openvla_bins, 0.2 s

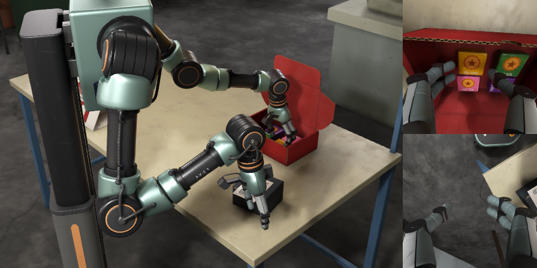R 141 192 1258, 19 82 54, -20 -51 84, 60, tips 0 -39 145, 12 38 146, -12 38 146. L 284 11 1853, 16 77 61, -66 -38 65, 56, tips 0 40 146, 12 -33 147, -12 -33 147. Base. Camera 1048, -3 -85 -52

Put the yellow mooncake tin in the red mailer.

128 128 128 128 128 128 120 128 128 128 128 128 128 128 128 128 127 101 111 128 128 128 118 128 126 128 128 126 128 128 126 128 128 128 128
